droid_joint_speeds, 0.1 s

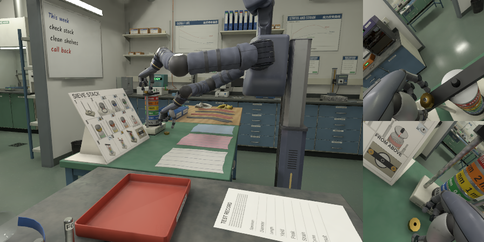R joints 63 20 -87 97 -153 79 -98, 542 -4 873, 0 0 -100, 100 0 0, 31, tips 15 15 124, 15 78 125, 6 44 75, -10 40 66, -21 39 59. L joints 81 15 -72 81 46 -85 60, 651 20 1070, 0 0 -100, -100 1 0, 15, tips 2 -27 124, 28 -67 125, 6 -45 70, -10 -42 62, -22 -41 56. Torso joints 742. Base. Camera 118 1311 1150, 25 -95 -18, -97 -25 1

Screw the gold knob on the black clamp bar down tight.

[0.00, 0.00, 0.00, 0.00, 0.00, 0.00, 0.00, 0.68, 0.000, 0.000, 0.000, 0.000, 0.000, 0.000, 0.000, 0.000, 0.000, 0.000, 0.000, 0.000, 0.000, 0.000, 0.000, 0.00, 0.00, 0.00, 0.00, 0.00, 0.00, 0.00, 0.78, 0.021, -0.011, 0.003, -0.013, 0.018, 0.003, 0.000, 0.000, 0.000, 0.000, 0.000, 0.000, 0.000, 0.000, 0.000, 0.000, 0.000, 0.000, 0.00]
